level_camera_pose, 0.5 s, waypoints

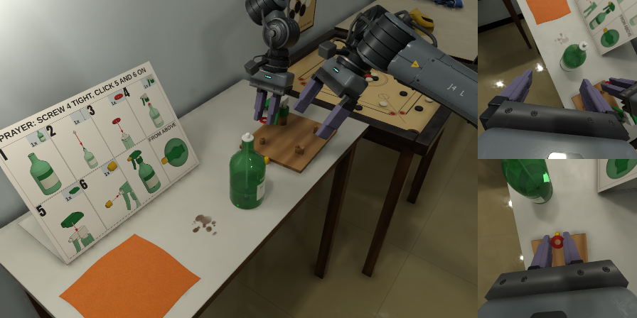R 67 554 858, -16 96 -24, -84 0 55, 25. L 152 453 697, -52 83 -18, -33 0 94, 94. Base. Camera 705, 0 63 78, 100 0 0
R517639465484596476416500555025 L538613424448583482467500594094 B500500500

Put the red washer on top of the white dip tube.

R512621442484596476418500558024
